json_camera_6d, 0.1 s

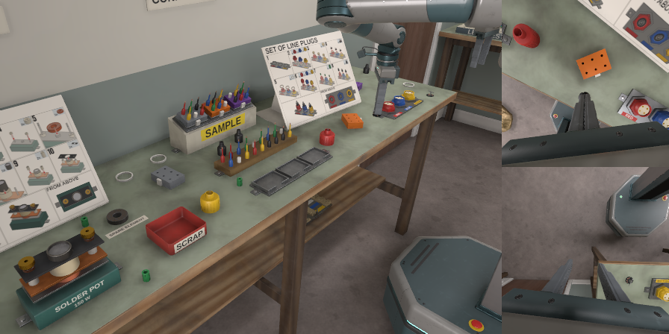R 969 -445 1762, 0 86 51, -78 32 -54, 62. L 448 -200 1452, -1 86 51, 13 -51 85, 1. Base. Camera 651, 0 -86 -52
{"right": {"position": [0.969, -0.445, 1.762], "rotation": [0.631, 0.399, -0.666, -0.776, 0.321, -0.543], "gripper": 0.062}, "left": {"position": [0.448, -0.200, 1.452], "rotation": [-0.991, -0.073, 0.110, 0.132, -0.507, 0.852], "gripper": 0.001}, "base": [0.000, 0.000, 0.000]}

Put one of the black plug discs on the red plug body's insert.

{"right": {"position": [0.969, -0.445, 1.761], "rotation": [0.631, 0.399, -0.665, -0.776, 0.321, -0.543], "gripper": 0.062}, "left": {"position": [0.482, -0.232, 1.503], "rotation": [-0.971, 0.119, -0.210, -0.241, -0.504, 0.830], "gripper": 0.000}, "base": [0.000, 0.000, 0.000]}
